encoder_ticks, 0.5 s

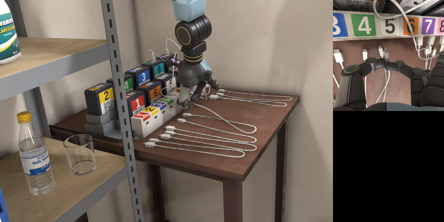R joints 4 72 -13 108 15 -12 79, 632 -225 48, 18 -29 -94, -22 -94 25, 0, tips 0 -18 160, 30 126 156, 0 0 150, -30 116 165. Torso joints 820. Base. Camera 191 823 484, 43 -82 -37, -90 -43 -9
2094,2862,1902,3276,2218,1912,2952,0,0,-18,160,30,126,156,0,0,150,-30,116,165,820,0,0,2048

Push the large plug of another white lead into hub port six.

2237,2908,1991,3299,2094,1693,3008,0,0,-7,153,30,126,155,0,-6,148,-30,122,159,821,0,0,2048
